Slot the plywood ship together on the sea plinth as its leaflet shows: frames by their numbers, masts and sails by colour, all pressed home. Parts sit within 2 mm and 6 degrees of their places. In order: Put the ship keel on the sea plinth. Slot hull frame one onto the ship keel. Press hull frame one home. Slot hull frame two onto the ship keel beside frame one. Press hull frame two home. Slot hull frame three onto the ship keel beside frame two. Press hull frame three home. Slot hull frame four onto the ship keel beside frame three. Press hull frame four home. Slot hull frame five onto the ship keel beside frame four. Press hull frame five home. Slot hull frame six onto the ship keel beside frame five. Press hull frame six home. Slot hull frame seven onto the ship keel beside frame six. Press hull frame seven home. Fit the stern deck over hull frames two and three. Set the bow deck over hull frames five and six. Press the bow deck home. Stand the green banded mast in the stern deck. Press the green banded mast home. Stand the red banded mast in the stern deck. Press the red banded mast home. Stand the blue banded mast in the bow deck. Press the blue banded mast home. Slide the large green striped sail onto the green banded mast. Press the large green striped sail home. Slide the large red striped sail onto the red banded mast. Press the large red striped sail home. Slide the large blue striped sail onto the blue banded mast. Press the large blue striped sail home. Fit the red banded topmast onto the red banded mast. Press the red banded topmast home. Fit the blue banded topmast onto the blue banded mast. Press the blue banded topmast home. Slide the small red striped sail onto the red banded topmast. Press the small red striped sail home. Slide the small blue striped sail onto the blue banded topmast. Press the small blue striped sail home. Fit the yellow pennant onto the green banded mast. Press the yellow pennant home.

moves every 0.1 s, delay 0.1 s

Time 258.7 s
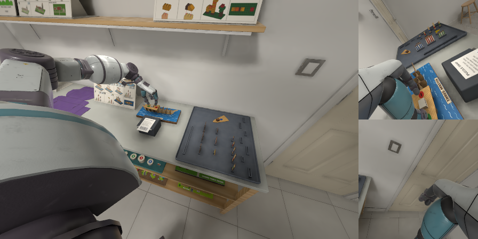C544 R640537275500600500573500568119t521486652i530630654m506630655e645542162 L445632433503600498402503519021t522471653i523413654m509446592e375541349 E548544

L485502503503500505500
L491506502
L496509501
L500510500
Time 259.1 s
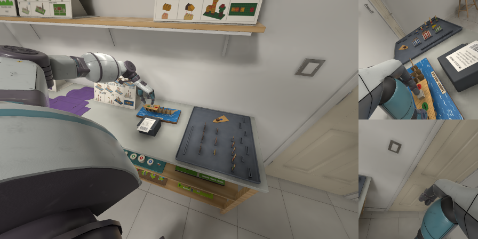C544 R640537275500600500573500568119t521486652i530630654m506630655e645542162 L439633434498600501402497519021t522471653i523413654m509446592e374540348 E548544

L500512500
L499513500
L499513500i500498501
Li499497501
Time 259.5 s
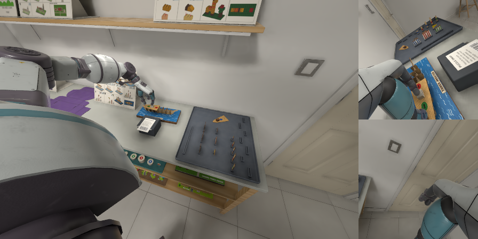C544 R640538276500600500573500568119t521486652i530630654m506630655e645542163 L440634435499600501402499519020t522471653i523415654m509446592e375540350 E548544

Li499496502
L499512500500501503500
Li499495502
L499513500
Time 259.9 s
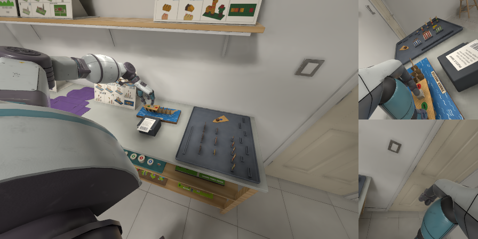C544 R640538276500600500573500568119t521486652i530630654m506630655e645542163 L440634435499600501402499519020t522471653i523415654m509446592e375540350 E548544

L499509500t500503500i499491501
L499500500i499490501
L507491499500500502500i499489501
L522481497500499501500
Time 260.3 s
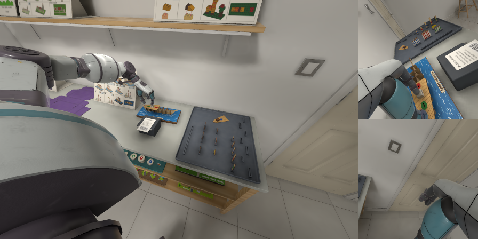C544 R640537275500600500573500568119t521486652i530630654m506630655e645542162 L440632434498600501402498519027t521474653i522407656m509446592e375539348 E548544

L537479494500496501500i500501499
L549486491501493500500i500505499
L555495490501491500500
L557499491500492499500
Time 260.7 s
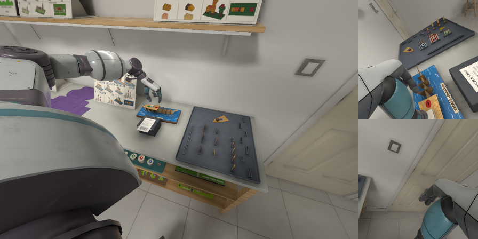C544 R640537275500600500573500568119t521486652i530630654m506630655e645542162 L458626432497600501401497511027t521474653i522409655m509446592e375540350 E548544

L557501491500492498500
L557502491500493498500i500501500
L556501490501493499500
L557501490501493499500
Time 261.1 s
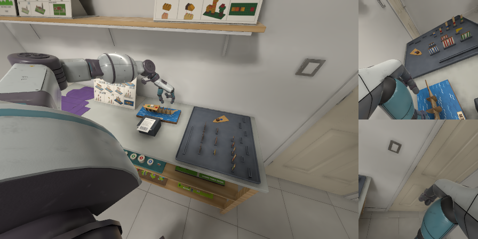C544 R640537275500600500573500568119t521486652i530630654m506630655e645542162 L482627428498600501400498500026t521474653i522409655m509446592e381547354 E548544

L557501490500493499500e520515513
L557501490500493498500
L558500490501492498500
L557502489501492499500
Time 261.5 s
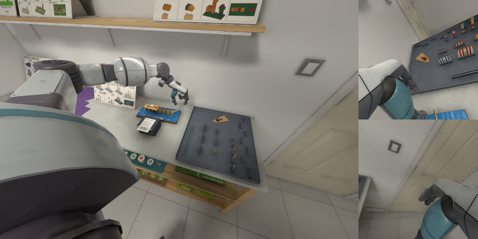C544 R640537276500600500573500568119t521486652i530630654m506630655e645542162 L505627424500600500401500489026t521474653i522410655m509446592e390554360 E548544

L557502490500493499500
L557502491500493499500
L557502490501493499500
L557502490501493499500e536515513
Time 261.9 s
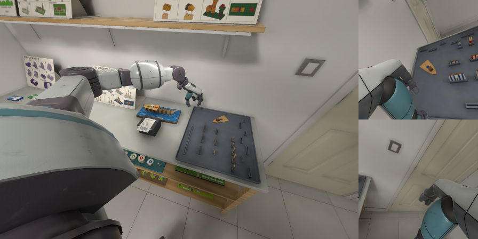C544 R640537276500600500573500568119t521486652i530630654m506630655e645542162 L529628421500600500402500479026t521474653i522410655m509446592e404562366 E548544

L557501490501493499500e539514513
L557502490501493499500e541514512
L556505489500492499500
L555509490500491499500
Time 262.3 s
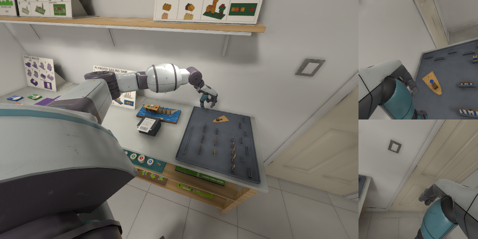C544 R640537275500600500573500568119t521486652i530630654m506630655e645542162 L553628417502600500405502469026t521474653i522410655m509446592e421568371 E548544

L548518492501492499500
L539527493501494499500
L525530496
L511527498
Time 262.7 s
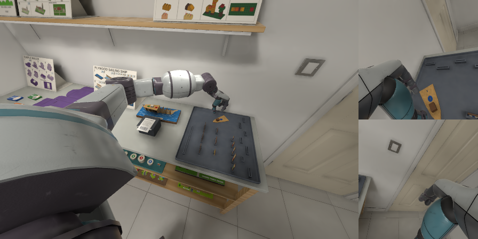C544 R640537275500600500573500568119t521486652i530630654m506630655e645542162 L569636415502600500408502461026t521474653i522410655m509446592e433574372 E548544

L501518500501499500500
L499508499
L500502499
hold
